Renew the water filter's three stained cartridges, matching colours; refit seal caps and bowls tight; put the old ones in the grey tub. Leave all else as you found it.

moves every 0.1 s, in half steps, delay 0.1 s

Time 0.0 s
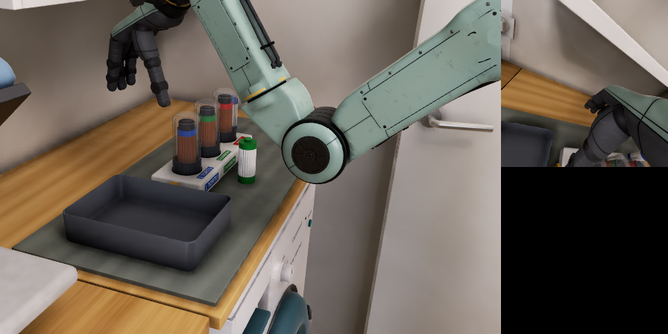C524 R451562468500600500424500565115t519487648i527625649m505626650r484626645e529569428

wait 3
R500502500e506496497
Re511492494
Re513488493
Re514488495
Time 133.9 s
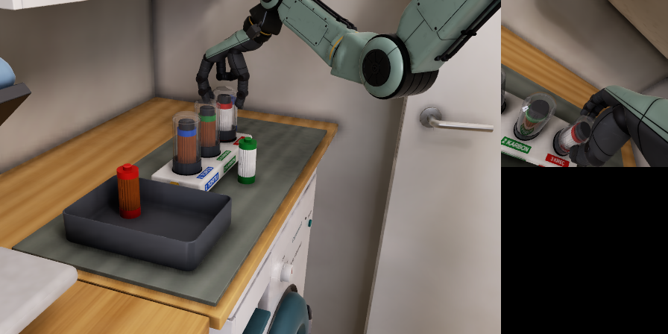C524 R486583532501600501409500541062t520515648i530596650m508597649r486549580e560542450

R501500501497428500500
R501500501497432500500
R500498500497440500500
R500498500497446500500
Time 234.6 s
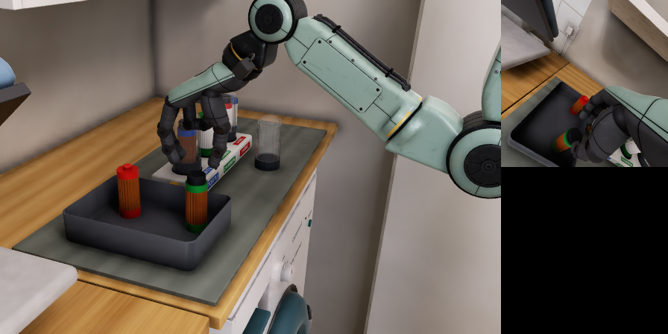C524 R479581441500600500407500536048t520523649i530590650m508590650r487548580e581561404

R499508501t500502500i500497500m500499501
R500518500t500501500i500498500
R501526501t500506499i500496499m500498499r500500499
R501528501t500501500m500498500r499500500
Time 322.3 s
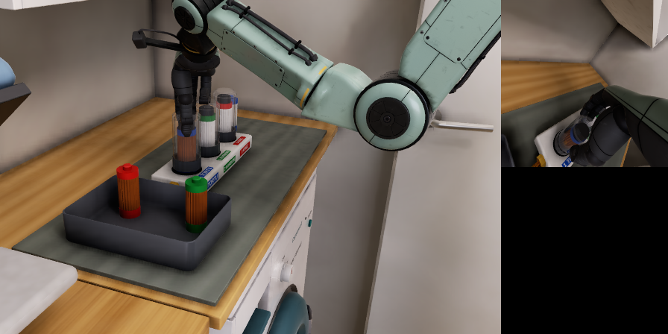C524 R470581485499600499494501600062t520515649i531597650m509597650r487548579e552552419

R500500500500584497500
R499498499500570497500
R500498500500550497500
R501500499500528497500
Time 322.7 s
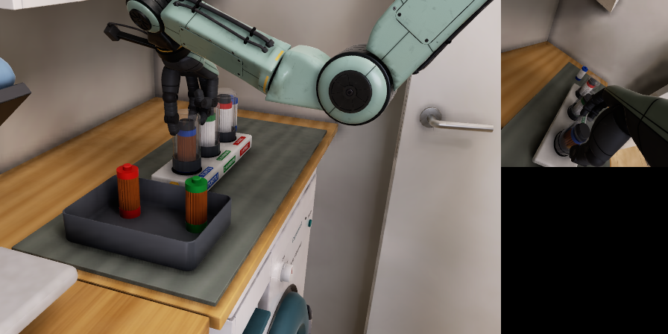C524 R470581485498600500547501588062t520515649i531597650m509597650r487548579e539544422

R501498499500510497500
hold
hold
Rt500501500i500499500m500499500
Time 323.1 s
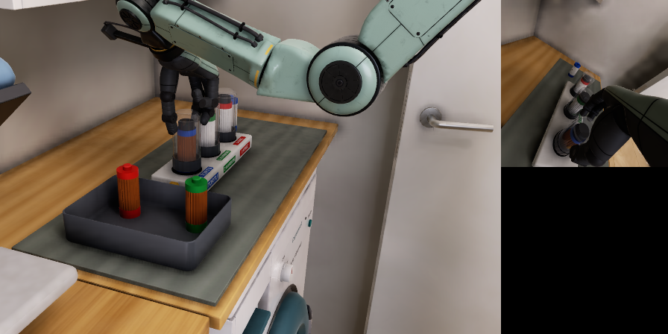C524 R471581485500600500555500584062t520515649i531597650m509597650r487548579e535541424

Rt500504500i500496500m500495500
Rt500505500i500495500m500495500
Rt500505500i500495500m500495500
Rt500501500i500499500m500499500
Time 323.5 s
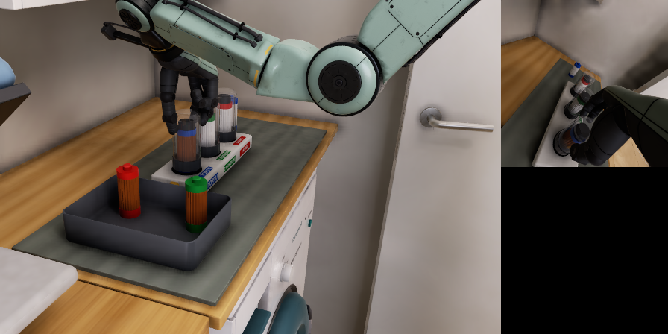C524 R470581485500600500554500584055t520518649i531592650m509592650r487548579e535541424

Rt500512498i499495499m499495498r500500498
Rt501527495i499489498m499489496r500500496
Rt503537491i499484497m499484495
Rt502533492i499486497m500486496r500500496
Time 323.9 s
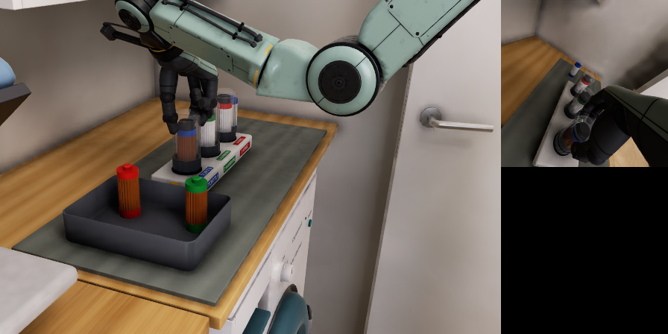C524 R470581485500600500554500584048t520522648i530589649m508590649r487548576e535541423

R501498501500490500500t502531492i499485497m500484496r500500497
R501498504500474500500t501526494i499488498m500487497r500500497
R501498504500450500500t501520496i499491499m500490498r500501497
R501498501500430500500t501516497i499494499m500493498r500501497
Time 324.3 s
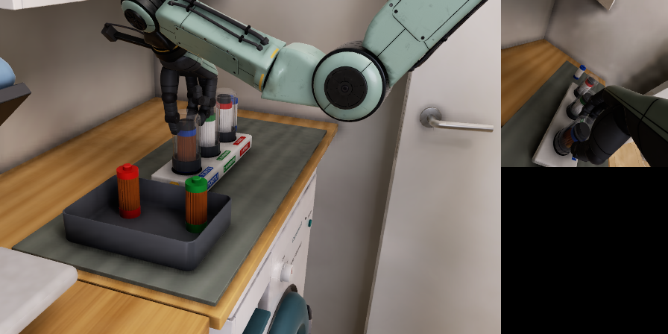C524 R470581485500600500542500591048t520522649i531588649m508589649r487548572e537543423

R501500501501420501500t500511499i499497500m500495500r500501497
R501500501500418503500t500508499i499498500m500497500r500501497
R503500503500422503500t499506499i500499500r500501498
R503500503501424501500t499506499m501498499r500501500
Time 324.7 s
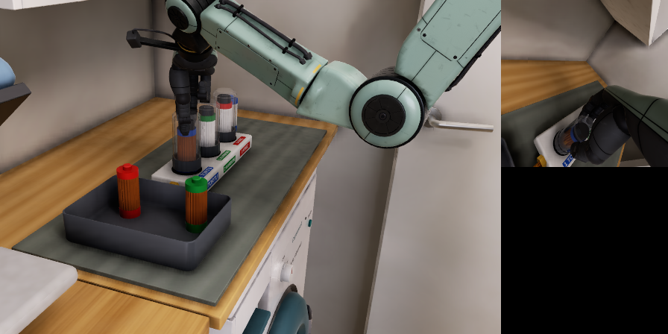C524 R470581485500600499484501599050t521520649i530589650m508590650r486550568e550551419

R501500501500426500500r500500502
R501500501499428501500t499510499i499497499m500497499r500500501
R500500503499428501500t499514498i499495499m500494499
R501500504500430503500t499517497i499494499m500493498r500501499
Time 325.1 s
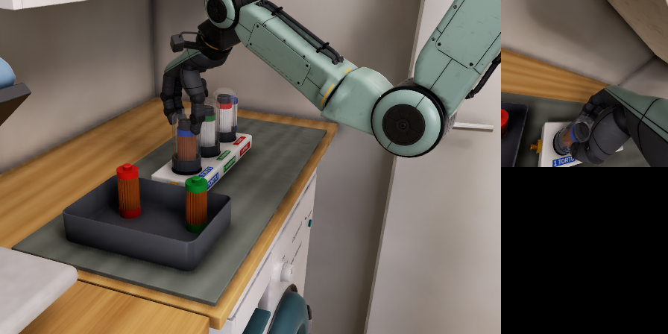C524 R470581484501600500435501576050t521520649i530589650m508590649r486550569e559554420

R501500504500430503500t499517497r500501498
R501500504499428501500
R501500504499428501500t499515498m500494499
R501500504499428501500t498515498
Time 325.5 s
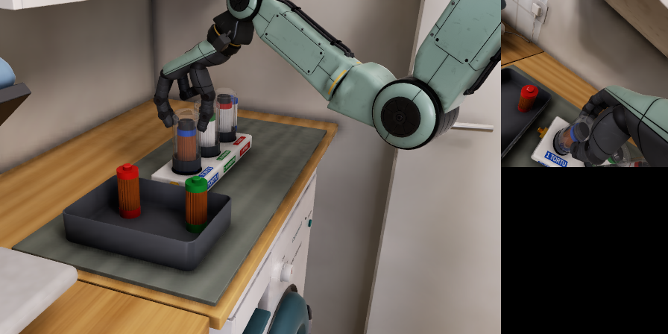C524 R470581484500600500403500525049t521521649i531589650m508589649r486551567e560553428

R500500503500426500500t498514498
R500500503500422500500
R499500504497418500500t498512498i500495499m500494499
R500500506497418500500
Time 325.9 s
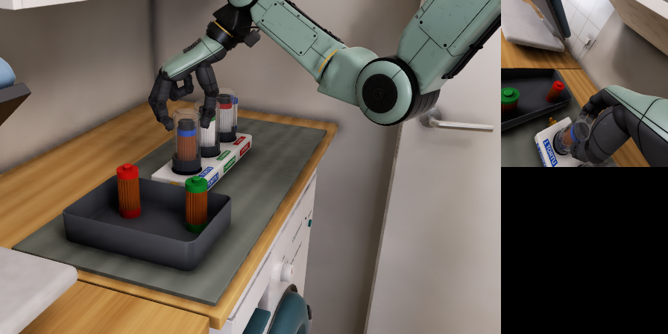C524 R470581484500600501403501475049t521521649i531589650m508590650r486551567e556548436

R499500504500416500500m500495499
R500500503500416500500
R500500503499422499500m500494498
R499500504499440499500t497513498i499494499m500493498
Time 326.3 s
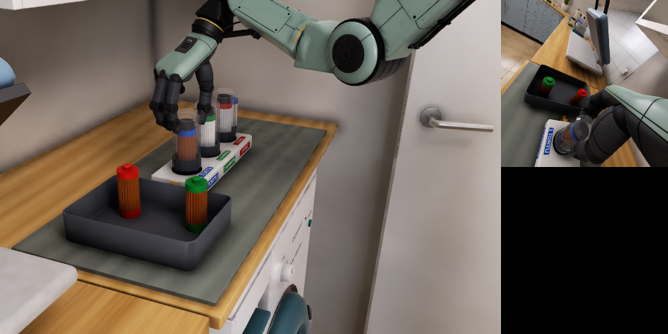C524 R470581484500600501436500423049t521522648i531590649m509590650r486551567e546537448

R500498503499460499500t498514498i499493499
R500498503500480500500t498515497i499492499m499491498
hold
Rt498514498
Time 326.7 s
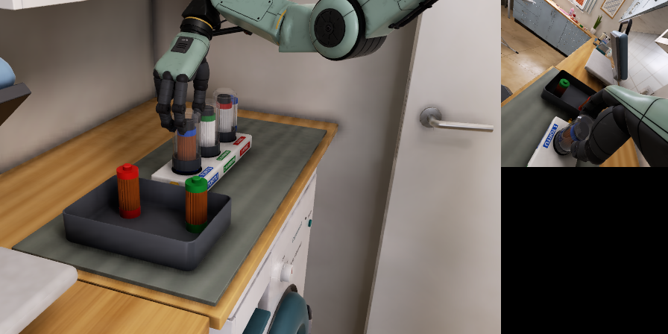C524 R470581485500600500458500409049t521522648i531590650m508590650r486551567e539529453

Rm500492498
Rt499509499i499495500m500495499
R497500503500502500500t500502500i500499500m500499500
R497500503500504500500t500500499i500501500m500501500
R500500503500508500500t500500499
R499500501500514500500t500499500i500501500m500501500
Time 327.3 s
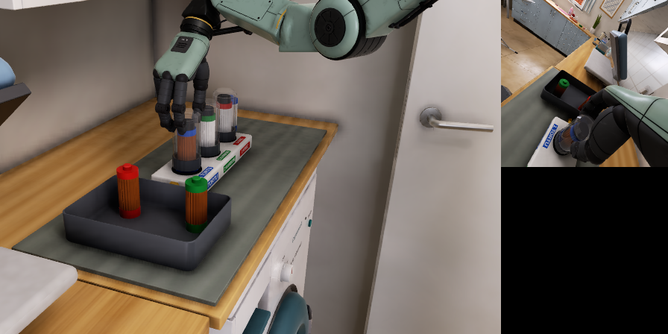C524 R470581485500600500456500410051t521521649i532591650m508591650r486551567e539528453

R499500501500524500500
R500500500500538500500t500496501i500503500m500503500
R500500500500560500500t499496500i499505500m500504500r500498504
R501500499500578500500i499505500r500497507
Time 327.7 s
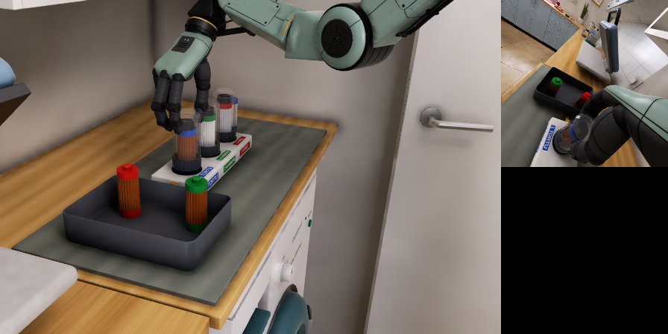C524 R470581485501600500440500420055t521519649i532593650m508593650r486551567e543533451

R501500499501586501500i499502500m500502500r500497508
R501502499501586501500r500499507
R501502499500580500500r500500505
R500500500500578500500
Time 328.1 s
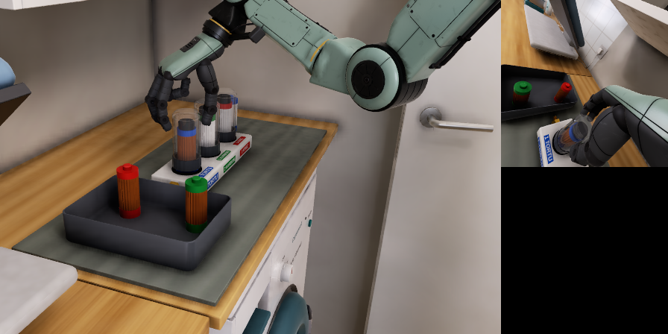C524 R470581485500600500405500470062t520516648i531597650m508597650r487548576e554546439

R500500500503576500500
R500502500503572500500r500500501
R500502497500570500500
R499500499501568499500
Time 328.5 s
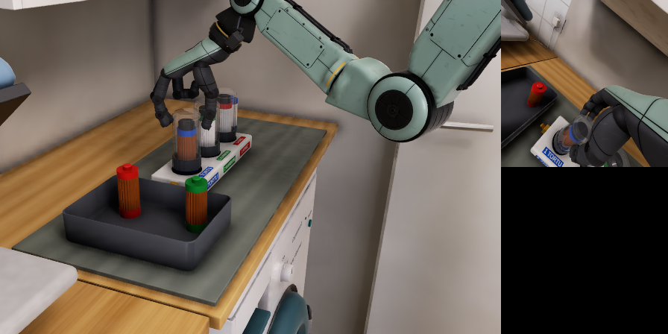C524 R470581485500600499404500527062t520516648i531597650m508597650r487548579e561553428

R500502500501568499500
R500502500501568499500
R500502500501568499500
R499500499501570499500
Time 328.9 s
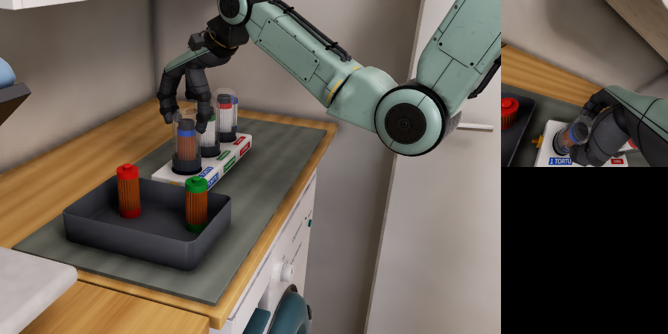C524 R470581485500600499430501572062t520516648i531597650m508597650r487548580e561554421

R499500499501572499500
R499500499501574496500
R499502499501578496500
R499502499500582497500
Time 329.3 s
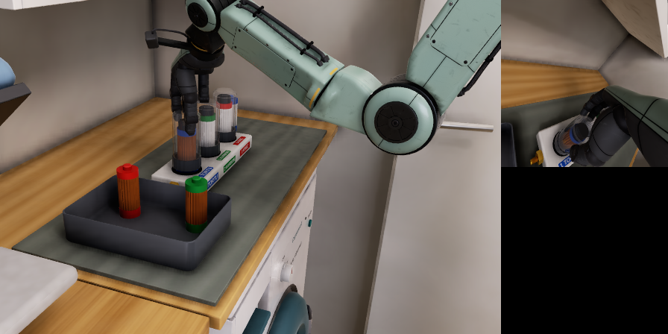C524 R470581485499600499478501598062t520516648i531597650m508597650r487548580e554552419

R500500500500584497500
R500498500500578497500
R500498500500560497500
R500500500500540497500
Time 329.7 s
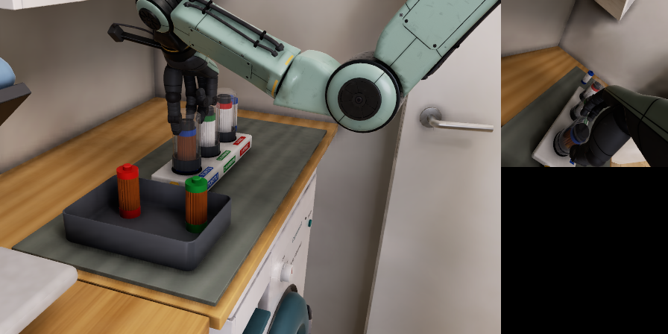C524 R470581485498600500538501592062t520516648i531597650m508597650r487548580e540545422

R500500500500520497500
hold
hold
Rt500503500i500498500m500498500
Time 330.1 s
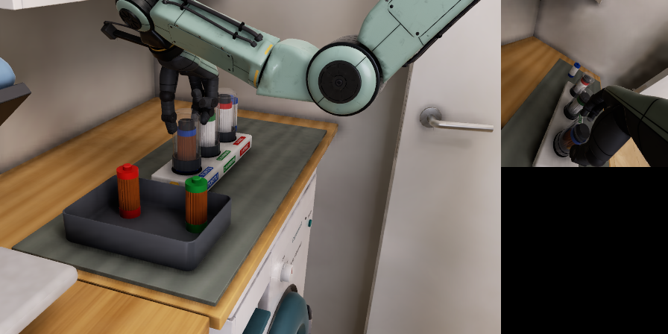C524 R470581485499600501555500583062t520516648i531597650m508597650r487548580e535541424

Rt500505500i500495500m500495500
Ri500495500m500495500
Rt500499500i500495500m500495500
Rt500505500i500498500m500498500r500500499
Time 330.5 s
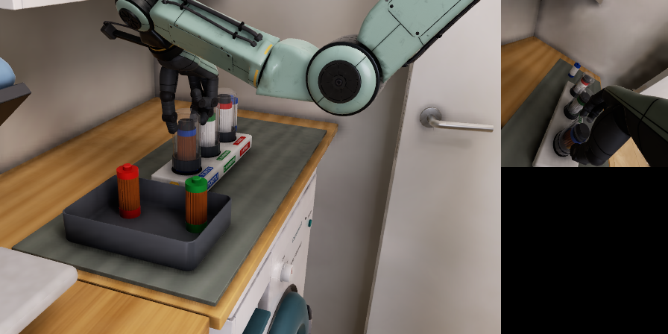C524 R470581485500600500555500584055t520519648i531593650m508592650r487548580e535541424

Rt501519497i499493499m500493498r500501497
Rt502534492i499486497m499487495r500500496
Rt503537490i499485497m499485495r500500496
R501498501500496500500t502533492i499485497m500484496r500500497
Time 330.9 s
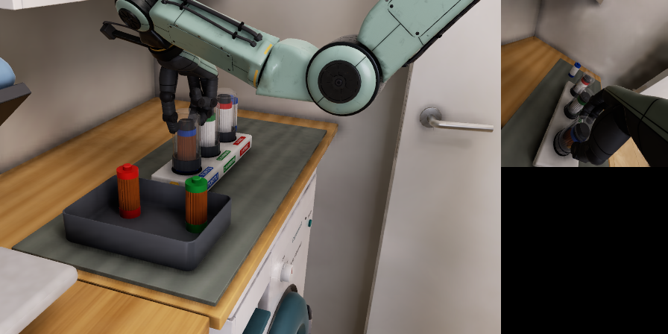C524 R470581485500600500555500584048t520522648i530589650m508589649r486549577e535541424

R503496503500482500500t502528494i499487498m500487497r500500497
R503498503500462500500t501523496i499490499m500489498r500501497
R501498501500440500500t501517497i499494499m500493498r500501497
R501498501500424500500t500512498i500497499m500496499r500501497
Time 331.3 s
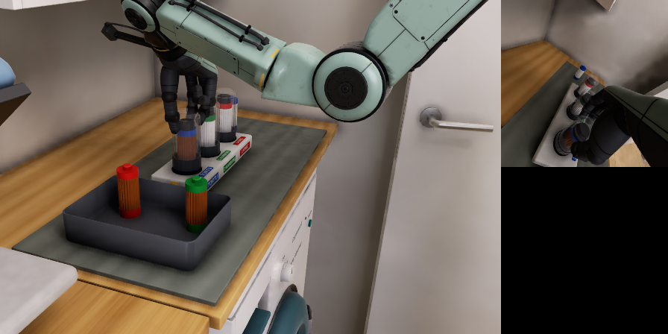C524 R470581485500600500542500591048t520522649i531588650m508589649r486549573e538544422

R501498501499418501500t500509499i500498499m500497499r500501497
R503498503500420503500t500506500i500499500m500498500
R503500503501422501500r500501499
R501500501501424501500t499509499i500498500m500497499
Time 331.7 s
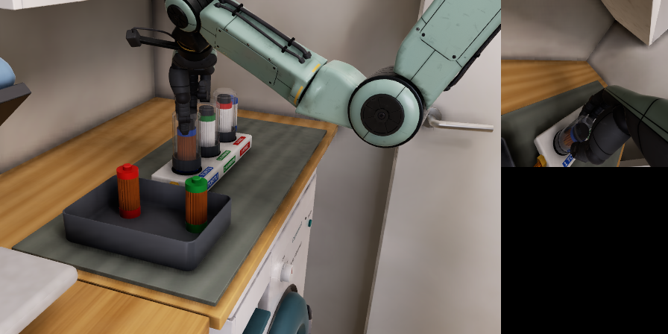C524 R470581485500600499484501599050t521520649i531589650m508589650r486550569e552551419

R501500501500428503500t498510498
R503500503500430503500r500501499
R501500504500430500500i499497499
R501500504500428500500t498512498i499495499m500495499
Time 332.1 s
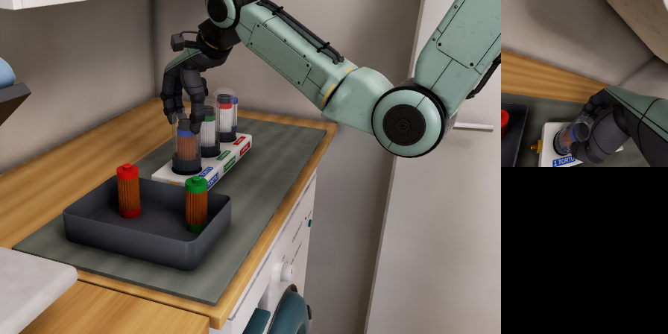C524 R470581484500600500435500576049t521521649i531589650m508590650r486551568e560554420

R501500504499430501500t498514498m500494499
R501498504499430501500t498516498i499494500m500493499
R501500504499428501500
R501500504499426501500t498515497
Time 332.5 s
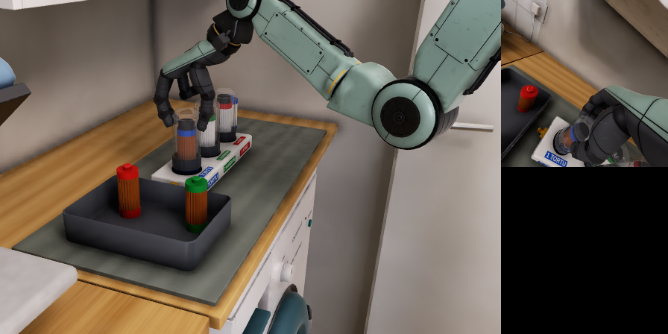C524 R470581484501600500405501532049t521521649i531589650m508589650r486552568e561553426

R500500506499422501500t497511498i500495499m500495499
R500500506500420500500t497507499i500497499m501497499
R499500504499418499500t497505499i500498499m501498499
R499500504499418499500r500499501
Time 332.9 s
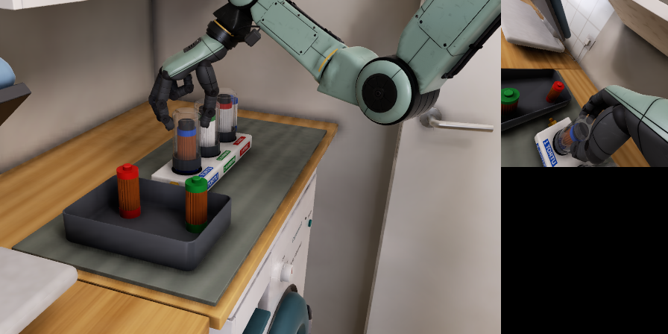C524 R470581484500600501406501467049t521521649i531590650m508590650r486552568e553545441

R499500504497416500500t497508499i499497500m500496499
R499500504497416500500t497512498i499494499m499494499
R500498503500430500500t498518497i499491499m499491498
R500498503500450500500r500501499
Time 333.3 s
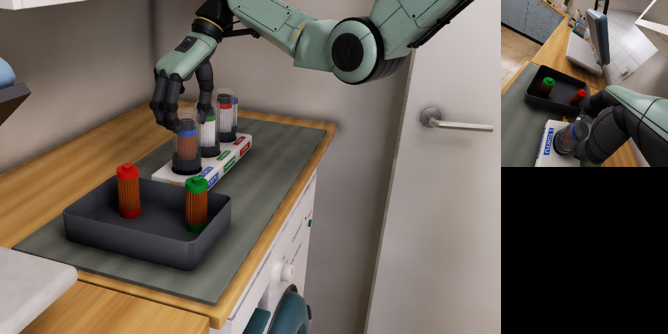C524 R470581485500600500442500419049t521522648i531590650m508590650r486551569e542532451

R497498503500472500500t498515498
R499498501500488500500t498513498i499492499m500492498
Rt497511498i499494499m500493499
Rt497510498i499495499m500495499
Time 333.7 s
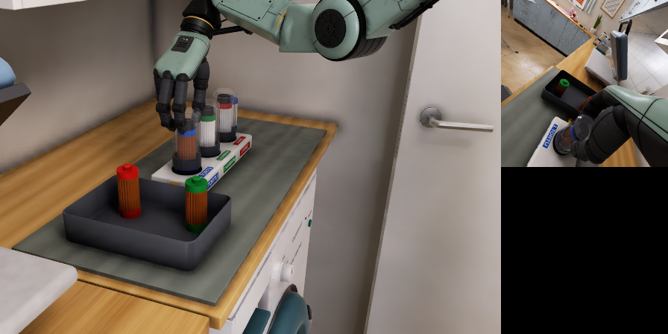C524 R471581484500600500458500409048t520522649i531590650m508590650r486552568e539529453

Rt498508499i499496499m500495499
R497500503500502500500t499504500i500498500m500498500
R497500503500504500500t501500500i500500501m500500499
R497500503500506500500t501500500i500501500m500501500
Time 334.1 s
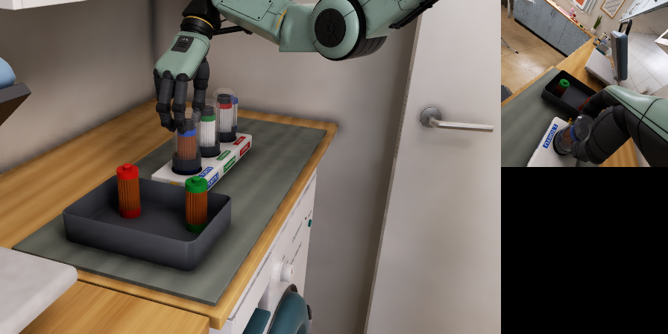C524 R470580485500600500457500410050t520521649i531590650m508591650r486552568e539529453

R499500501500508500500t500499500
R499500501500518500500i500501500m500501500
R500500500500530500500t499498500i500502500m500502500
R503500500500550500500t499495500i500505500m500505500r500499502
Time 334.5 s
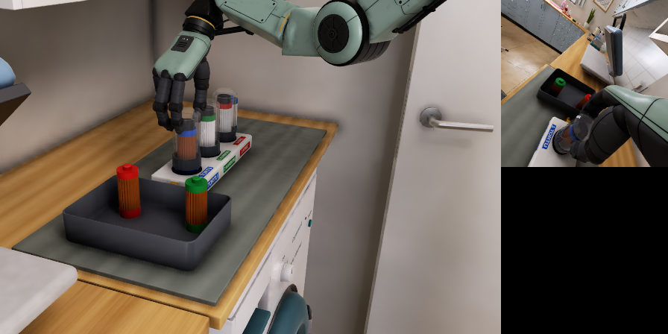C524 R470580485500600500448500415053t521520649i531593650m508592650r486552568e540530452

R501500499500572500500i499505500r500498506
R501500499500584500500i499503500r500497508
R501500499500586500500r500498508
R500502500500582500500i500499500r500499505
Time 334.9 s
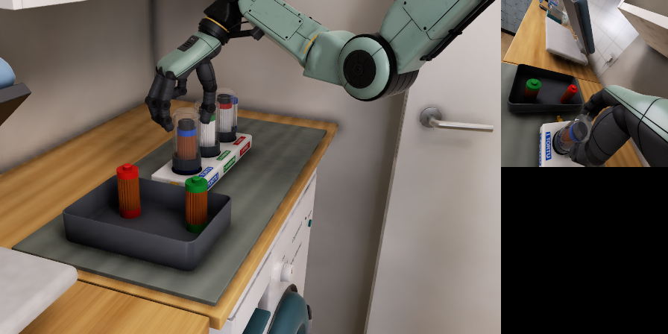C524 R470580485501600500411501455062t520516649i530597650m508597650r487549575e550542444

R500502500501580501500r500500503
R500500500501576501500
R499500499501572499500r500500501
R499502499501572499500
